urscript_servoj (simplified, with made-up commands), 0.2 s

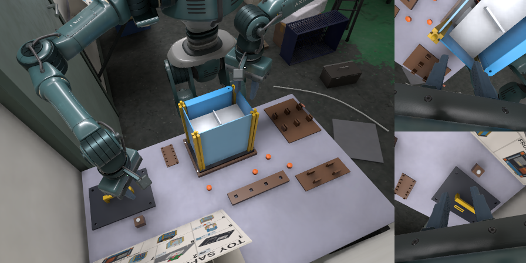R joints 79 63 -88 84 -94 81 -29, 491 -405 184, 0 0 -100, 78 -63 0, 35. L joints 108 11 -106 105 104 -74 32, 372 -17 268, 0 0 -100, -84 -54 0, 40. Torso joints 471. Base. Camera 797 -276 768, -57 13 -81, 35 93 -10
right: servoj([1.3848, 1.0963, -1.5435, 1.4691, -1.6431, 1.4222, -0.5108])
right: rq_move(175)
left: servoj([1.8821, 0.1994, -1.8553, 1.8267, 1.8167, -1.2895, 0.5541])
left: rq_move(163)
set_torso([0.471])
set_base([0.000, 0.000, 0.0000])

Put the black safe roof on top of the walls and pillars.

right: servoj([1.3106, 1.1848, -1.5727, 1.4922, -1.6519, 1.3189, -0.8056])
left: servoj([1.8783, 0.3171, -1.9225, 1.8074, 1.8038, -1.2665, 0.7048])
set_base([0.000, 0.000, -0.0003])
